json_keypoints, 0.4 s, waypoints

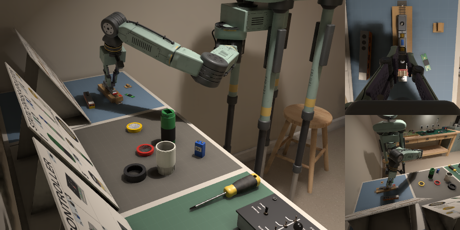R 730 -22 930, 5 -36 -93, -99 -14 0, 14. Camera 939 1224 1404, -31 -83 -45, -94 35 0
{"arm": {"points": [724.3, 21.2, 1041.2, 747.0, -20.1, 929.5, 713.0, -24.8, 929.6]}}

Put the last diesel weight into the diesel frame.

{"arm": {"points": [724.5, 21.4, 1036.1, 740.2, -20.8, 924.4, 720.4, -23.5, 924.5]}}
